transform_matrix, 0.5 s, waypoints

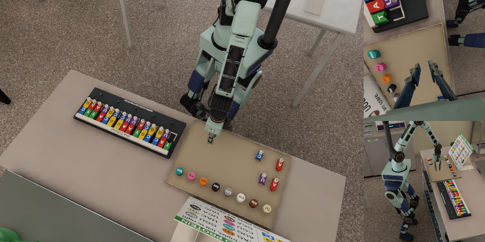R 372 238 86, 0 -1 -100, -93 -37 0, 28. Base. Camera 857 513 1188, -36 -33 -87, -71 71 2
matrix: 0.368 -0.930 0.004 0.372 -0.930 -0.368 -0.008 0.238 0.009 -0.001 -1.000 0.086; gripper: 0.028
base: 0.000 0.000 0.000

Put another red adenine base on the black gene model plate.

matrix: 0.390 -0.921 0.000 0.275 -0.921 -0.390 -0.003 0.410 0.003 0.001 -1.000 0.086
